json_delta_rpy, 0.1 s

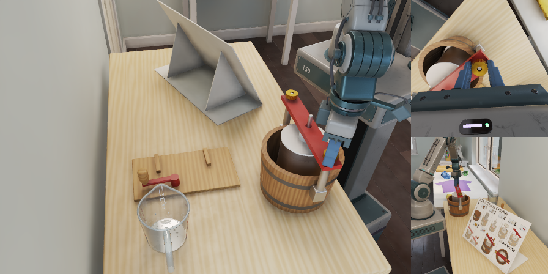R 458 316 224, 1 0 -100, 81 59 0, 29. Base. Camera 927 646 724, -36 -66 -66, -88 48 0

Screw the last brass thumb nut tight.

{"arm": {"position": {"x": 0.6, "y": -0.6, "z": -0.2}, "rotation": {"roll": 0.1, "pitch": 0.0, "yaw": -11.5}, "grip": 0.00}}
